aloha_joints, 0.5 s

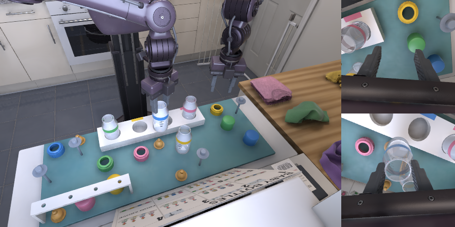R joints 107 9 -109 94 -72 15 148, 453 10 195, 0 0 -100, -45 89 0, 40. L joints 114 56 -120 116 -75 8 124, 429 254 185, 0 0 -100, 39 92 -1, 53. Torso joints 774. Base. Camera 905 -138 670, -63 26 -73, 35 94 3
[1.988, 0.976, -2.097, 2.017, -1.311, 0.132, 2.172, 0.48, 1.870, 0.163, -1.911, 1.644, -1.262, 0.267, 2.578, 0.37, 0.774, 0.000, 0.000, 0.000]

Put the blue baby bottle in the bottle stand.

[1.985, 0.975, -2.100, 2.012, -1.308, 0.129, 2.165, 0.48, 1.837, 0.070, -1.892, 1.730, -1.233, 0.209, 2.700, 0.28, 0.774, 0.000, 0.000, 0.000]
